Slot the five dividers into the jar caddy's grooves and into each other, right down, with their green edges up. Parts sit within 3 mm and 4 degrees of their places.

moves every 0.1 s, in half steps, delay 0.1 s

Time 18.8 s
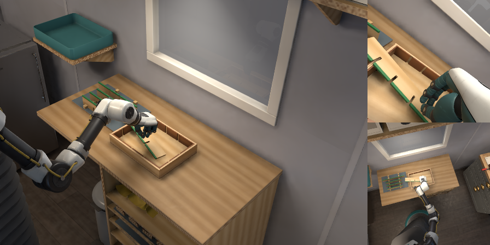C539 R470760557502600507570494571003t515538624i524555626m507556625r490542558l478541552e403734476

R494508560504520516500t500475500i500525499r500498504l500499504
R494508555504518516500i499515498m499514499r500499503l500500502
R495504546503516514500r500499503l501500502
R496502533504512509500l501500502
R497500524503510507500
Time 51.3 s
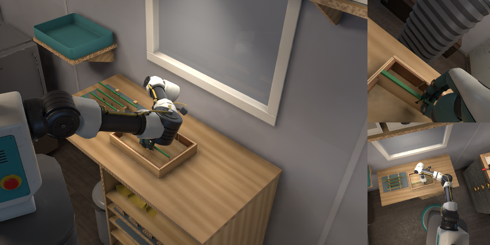C539 R476768550497600499431498428001t515539625i523555625m506555625r490542556l478542551e489699495

R499508497
R498502499
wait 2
Rt501511496i499494498m500493497
Rt500504499i500498499m500498499
Rt500499500i500501500m500501500
Rt500497500i500503500m500503500
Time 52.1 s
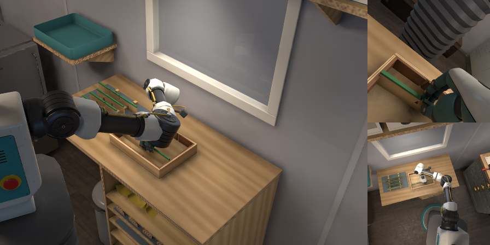C539 R476770550497600499431498428002t515538625i524555625m506555625r490542556l478542551e487701495

Rt500495500i500505500m500505500
Rt500493500i500507500m500507500r500500503l500498504
Rt500495500i500504500m500504500r500499504l500499503
Rt500498500r500498507l501498506
Rr500500504
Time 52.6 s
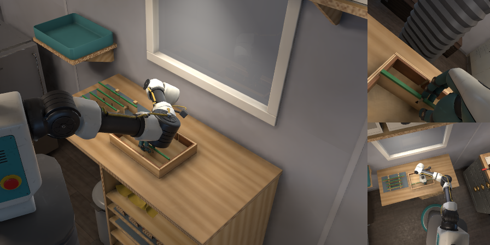C539 R476770550497600499431498428016t514531625i523562625m506562625r490542559l478540554e487701495

R498494496r500500504l500500503
R499488497r500500502l500500502
R498462499r500500502l500500502
R498436499r500500502
R497422498r500499501
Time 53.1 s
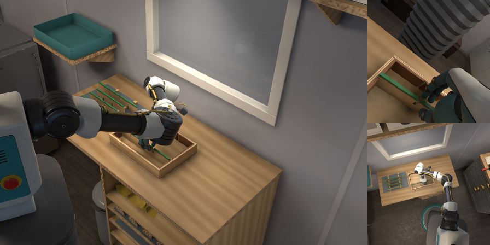C539 R476766550498600500431498428016t515531625i523562625m506562625r490541565l478539559e489699495

R497430498r500499501
R497454498
hold
hold
hold
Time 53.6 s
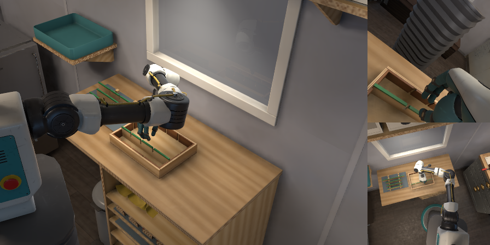C539 R476755550498600499431498428016t515531625i523562625m506562625r490540566l478539559e495684495

hold
hold
B504503495
B512509485
B521516475
B528521466
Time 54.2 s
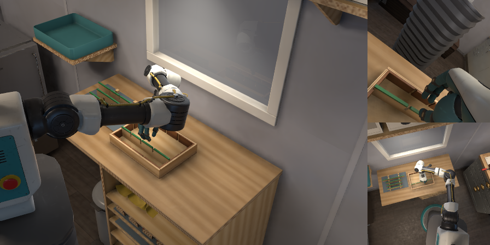C539 R477755549497600500430498429016t515531625i523562625m506562625r490540566l478539559e493684494

B535526458
B541530451
B546533446
B549534442
B549534441
